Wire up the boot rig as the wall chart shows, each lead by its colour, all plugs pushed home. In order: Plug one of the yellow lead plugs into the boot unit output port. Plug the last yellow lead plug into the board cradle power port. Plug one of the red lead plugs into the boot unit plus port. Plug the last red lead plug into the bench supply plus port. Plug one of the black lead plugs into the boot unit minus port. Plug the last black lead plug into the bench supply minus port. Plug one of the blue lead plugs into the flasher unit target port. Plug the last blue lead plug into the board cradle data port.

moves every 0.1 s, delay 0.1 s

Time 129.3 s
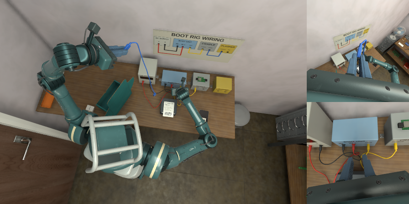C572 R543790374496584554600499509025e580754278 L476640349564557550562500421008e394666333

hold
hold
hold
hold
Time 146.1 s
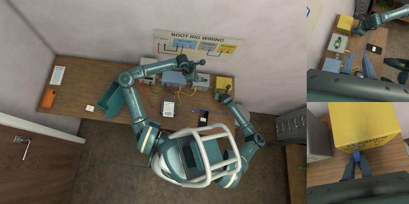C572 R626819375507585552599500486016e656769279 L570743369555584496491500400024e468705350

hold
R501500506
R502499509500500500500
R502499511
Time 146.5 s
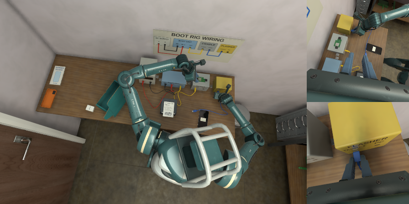C572 R626819375507585552599500486016e655769279 L570743368555584496491500400024e468705350

R502500513
hold
hold
R501500506
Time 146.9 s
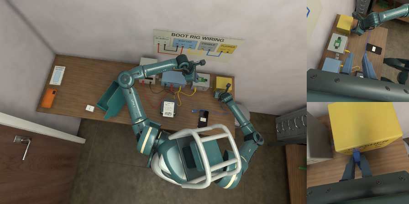C572 R627819376507586550599500486016e654769281 L570742368555584496491501400024e468705350

R501500503
R500500500
R500500499
R499499498
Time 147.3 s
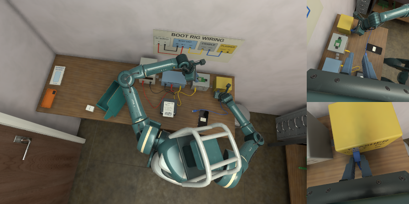C572 R627819376507585552599500487016e655769280 L570743369555584495491500400024e468705350

hold
hold
hold
R500499499
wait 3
R500500500
hold
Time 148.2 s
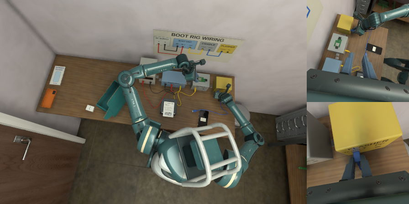C572 R627819376507585552599500487016e655769280 L570743369555584495491500400024e468705350

hold
hold
R500500500500500500514
hold
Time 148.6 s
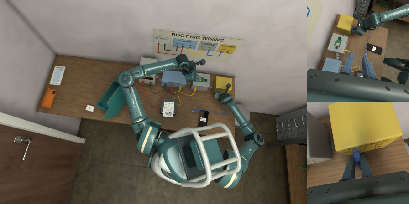C572 R627819376507585552599500486017e655769280 L570743369555584495491500400024e468705350

hold
hold
R500497497500499500511
R498488489500497500500
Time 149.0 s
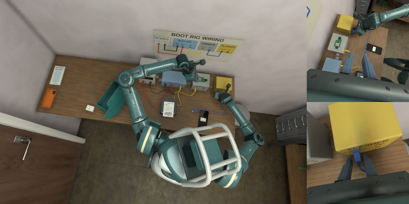C572 R626819376507585552599500487034e655769280 L570743369555584495491500400024e468705350

R494479480500494500500
R487478475500486500500
R480483474500479500500
R478491479499476500500
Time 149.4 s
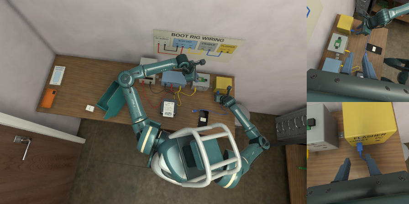C572 R623811367500585553600499502041e660766274 L570743369555584495491500400024e468705350

R478497483499474500500
R477500485499474501500
R476502483499474501500
R473503482499474500500
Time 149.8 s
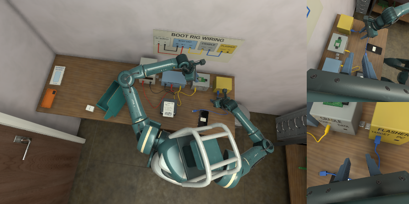C572 R613810359480585548592499539041e664764269 L570743369555584495491500400024e468705350

R472503481500475500500
R472504482500475501500
R474506483499475501500
R476506485499474500500
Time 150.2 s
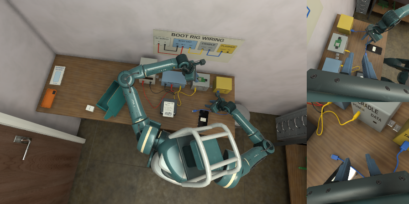C572 R601811351464585537571499570041e664764268 L570743369555584495491500400024e468705350

R477507486499474500500
R477511487499477500500
R476515489500479500500e491504513
R481517493500481500500
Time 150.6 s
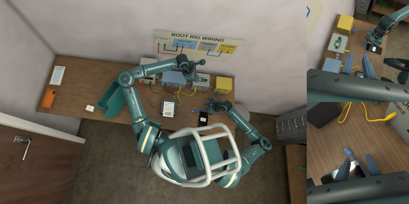C572 R591816345453586521541500591041e662765272 L570743369555584496491500400024e468705350

R486515497500484500500
R493509499500491500500
hold
R500500500
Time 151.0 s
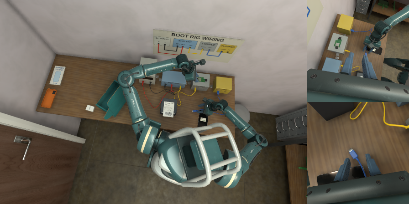C572 R586821344450586512523499597041e658767276 L570743369555584495491500400024e468705350

hold
R499500500
R497501497499499501500
R494503495499498501500
R493506496
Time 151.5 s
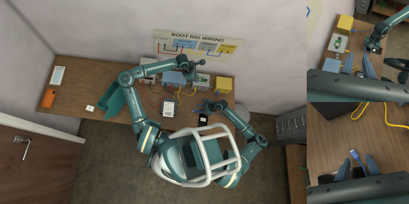C572 R585821343449586511522500597041e658767276 L570743369555584495491500400024e468705350

R492508498
R493510498
R495510499
R498510500
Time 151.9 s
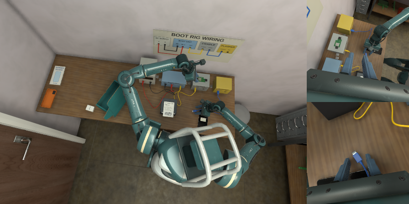C572 R582825342449585511522501598041e657769277 L570743369555584495491500400024e468705350

R499508500
hold
R500502499500500500460
hold
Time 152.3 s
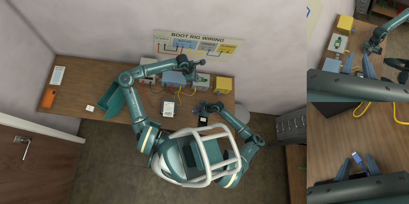C572 R582827342449585511522500598041e656770277 L570743369555584496491500400024e468705350

hold
R499502498
hold
hold
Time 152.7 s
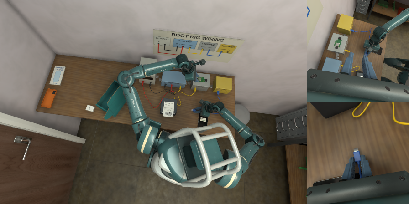C572 R582827342449585512522500598016e656770277 L570743369555584495491500400024e468705350

R499499499
R500487499499504500500
R501475502500510500500
R504472508500518499500
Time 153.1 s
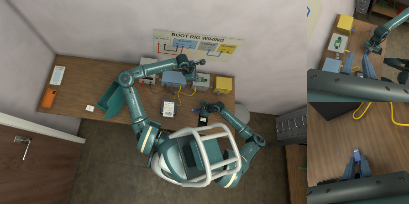C572 R582823342450585513526501596016e657770277 L570743369555584495491500400024e468705350

R506477513500524499500
R508485516500527500500
R509492518500527500500
R510496519500527500500
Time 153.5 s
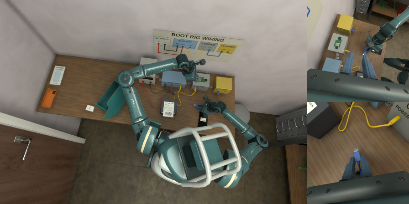C572 R584815347458586529558501581016e659767276 L570743369555584495491500400024e468705350

R511497520501527500500
R513498522501528499500
R513498523500528499500
R512499522500528500500
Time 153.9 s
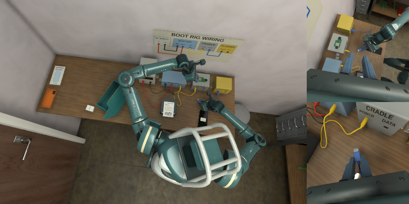C572 R589814357473586544586500551016e657768277 L570743369555584495491500400024e468705350

R512502521500528500500
R512504521501527499500
R511506522501527499500
R509508521500526499500
